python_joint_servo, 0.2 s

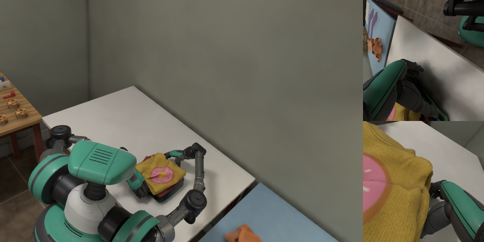R joints 96 16 -78 48 113 -75 -50, 630 -15 19, -21 5 -98, 17 99 1, 93, tips 15 -7 124, 21 101 125, 4 101 125, -12 102 122, -28 101 104. L joints 87 49 -73 137 75 -71 -33, 391 32 39, 47 9 -88, 30 92 26, 93, tips 15 7 124, 21 -101 125, 4 -101 125, -12 -101 122, -28 -100 105. Torso joints 140. Base. Camera -355 -477 1197, 71 33 -61, 54 -82 18
right.servo_j([1.678, 0.281, -1.355, 0.846, 1.977, -1.316, -0.866])
right.gripper.move(0.093)
right.move_thumb(0.015, -0.007, 0.124)
right.move_index(0.021, 0.101, 0.125)
right.move_middle(0.004, 0.101, 0.125)
right.move_ring(-0.012, 0.102, 0.122)
right.move_little(-0.028, 0.101, 0.104)
left.servo_j([1.512, 0.857, -1.268, 2.392, 1.301, -1.246, -0.581])
left.gripper.move(0.093)
left.move_thumb(0.015, 0.007, 0.124)
left.move_index(0.021, -0.101, 0.125)
left.move_middle(0.004, -0.101, 0.125)
left.move_ring(-0.012, -0.101, 0.122)
left.move_little(-0.028, -0.100, 0.105)
torso.move(0.140)
base.move(0.000, 0.000, 0.000)

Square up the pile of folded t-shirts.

right.servo_j([1.684, 0.254, -1.350, 0.790, 1.978, -1.331, -0.892])
right.gripper.move(0.094)
right.move_index(0.021, 0.102, 0.125)
right.move_middle(0.005, 0.102, 0.125)
right.move_ring(-0.012, 0.101, 0.122)
right.move_little(-0.028, 0.100, 0.105)
left.servo_j([1.508, 0.868, -1.267, 2.416, 1.295, -1.247, -0.567])
left.gripper.move(0.094)
left.move_index(0.021, -0.102, 0.126)
left.move_middle(0.004, -0.101, 0.126)
left.move_ring(-0.012, -0.102, 0.121)
left.move_little(-0.029, -0.100, 0.105)
